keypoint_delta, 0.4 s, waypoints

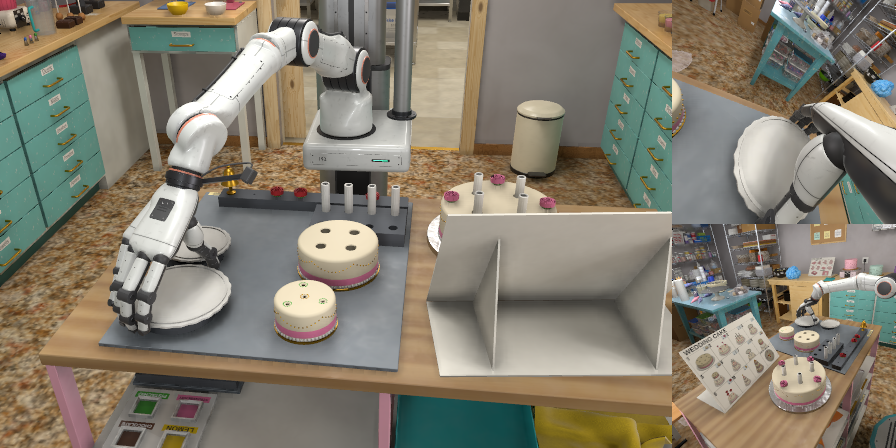R -290 661 906, 1 100 2, -46 3 -89, 136, tips 21 -33 165, 30 169 162, 6 168 167, -18 163 165, -40 159 138. Base. Camera 694, -1 50 87, 100 2 0

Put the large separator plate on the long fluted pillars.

R500497502500502495500498495t498506502i500495503m500492502r501497501l500499500 B500500500
